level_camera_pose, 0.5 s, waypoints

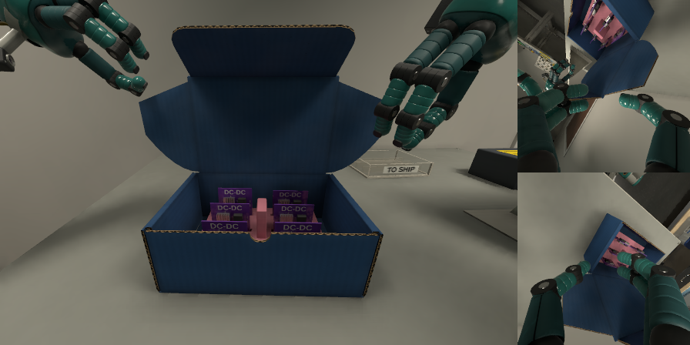R 164 42 225, -40 92 2, -77 -32 -55, 38, tips 0 -28 145, 12 27 147, -12 28 146. L -150 -19 293, 84 52 14, -41 45 79, 39, tips 0 29 129, 12 -27 131, -12 -27 131. Base. Head 0 22. Camera 1069, 0 37 93, 100 0 0
R541511306460592502423468445038t500500500i500500500m500500500 L462495323584552514459545579039t500500500i500500500m500500500 B500500500 E500500

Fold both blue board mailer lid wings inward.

R545496319453588501466483407040t500499500i500501500m500501500 L458497328556583500483511598039m500500499
